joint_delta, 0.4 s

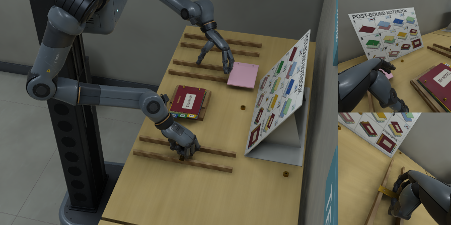R joints -31 17 -21 112 -21 -47 45, 372 -261 18, 0 -1 -100, 97 -26 1, 7, tips 18 29 108, 25 61 109, 6 44 75, -13 40 67. L joints -9 47 -31 118 45 -41 27, 422 147 86, -18 -45 -88, -96 27 5, 96, tips 17 12 122, 29 -105 124, 6 -107 125, -18 -106 121. Torso joints 850. Base. Camera 552 -1443 1288, -14 73 -67, 98 17 -2

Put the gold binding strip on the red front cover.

R500500500500500500500494t500504500i500494500m500499500r500500500 Lt500501500i500500500m500499500r500499500 B500500500
